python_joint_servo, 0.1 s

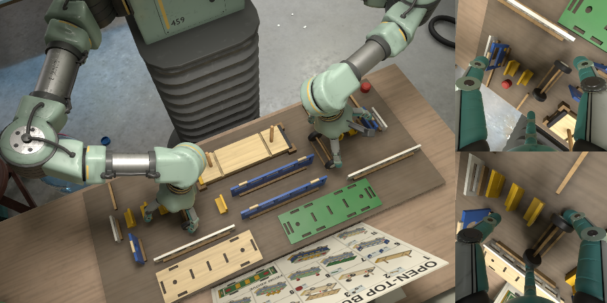R joints 90 34 -113 108 -136 106 133, 456 -238 55, -1 -34 -94, 1 94 -34, 117, tips 0 -64 150, 61 31 148, -61 31 148. L joints 87 37 -99 111 -145 124 1, 458 236 106, 0 34 -94, 86 -48 -17, 142, tips 0 82 147, 71 -41 147, -71 -41 147. Torso joints 433. Base. Camera 781 -131 914, -44 9 -89, 38 92 -9
right.servo_j([1.573, 0.593, -1.972, 1.882, -2.370, 1.855, 2.321])
right.gripper.move(0.117)
right.move_thumb(0.000, -0.064, 0.150)
right.move_index(0.061, 0.031, 0.148)
right.move_middle(-0.061, 0.031, 0.148)
left.servo_j([1.524, 0.640, -1.730, 1.933, -2.532, 2.171, 0.012])
left.gripper.move(0.142)
left.move_thumb(0.000, 0.082, 0.147)
left.move_index(0.071, -0.041, 0.147)
left.move_middle(-0.071, -0.041, 0.147)
torso.move(0.433)
base.move(0.000, 0.000, 0.000)

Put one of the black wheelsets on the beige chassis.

right.servo_j([1.573, 0.594, -1.973, 1.884, -2.371, 1.856, 2.322])
right.gripper.move(0.102)
right.move_index(0.047, 0.027, 0.150)
right.move_middle(-0.047, 0.028, 0.150)
